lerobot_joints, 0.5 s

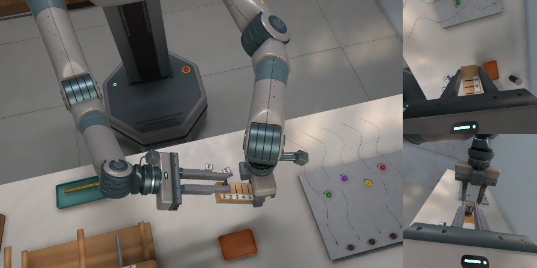R joints 59 -6 -14 55 69 -76 114, 809 141 190, 16 92 -35, 98 -12 13, 23. L joints 80 16 -57 49 -123 98 -73, 836 224 124, 13 3 -99, 98 -13 13, 49. Torso joints 655. Camera 1028 43 974, -42 9 -90, 24 97 -1
{"right_j1.pos": 59.1, "right_j2.pos": -6.5, "right_j3.pos": -13.8, "right_j4.pos": 54.9, "right_j5.pos": 69.3, "right_j6.pos": -75.8, "right_j7.pos": 113.6, "right_grip.pos": 18, "left_j1.pos": 79.7, "left_j2.pos": 16.2, "left_j3.pos": -56.9, "left_j4.pos": 48.7, "left_j5.pos": -123.4, "left_j6.pos": 98.4, "left_j7.pos": -72.6, "left_grip.pos": 39, "t1.pos": 654.9}

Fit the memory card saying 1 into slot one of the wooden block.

{"right_j1.pos": 58.6, "right_j2.pos": -6.3, "right_j3.pos": -13.6, "right_j4.pos": 54.2, "right_j5.pos": 69.5, "right_j6.pos": -75.7, "right_j7.pos": 112.4, "right_grip.pos": 1, "left_j1.pos": 79.7, "left_j2.pos": 16.2, "left_j3.pos": -56.9, "left_j4.pos": 48.7, "left_j5.pos": -123.3, "left_j6.pos": 98.5, "left_j7.pos": -72.6, "left_grip.pos": 31, "t1.pos": 654.9}
